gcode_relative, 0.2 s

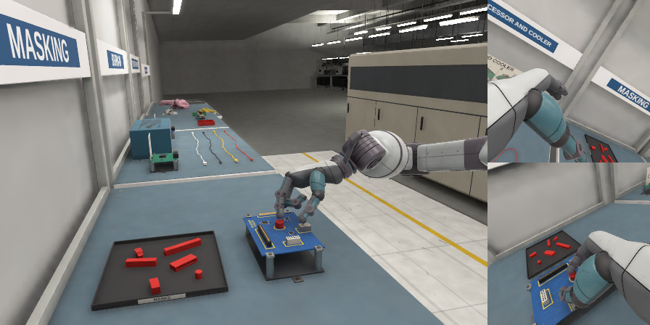R 588 -503 94, 66 39 -64, 52 -85 1, 19, tips 22 31 153, 22 86 155, 9 54 93. L 714 39 357, 18 -92 -34, -96 -10 -26, 119, tips 21 13 152, 30 -130 154, 6 -130 154. Base. Camera 1048 144 434, -44 -86 -26, -88 47 -3

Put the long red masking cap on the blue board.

T1 G91 G1 X0.0 Y0.0 Z0.0 A0.0 B0.0 C0.0 S19.0
T1 M100 (index) 2.3 -0.5 -0.7
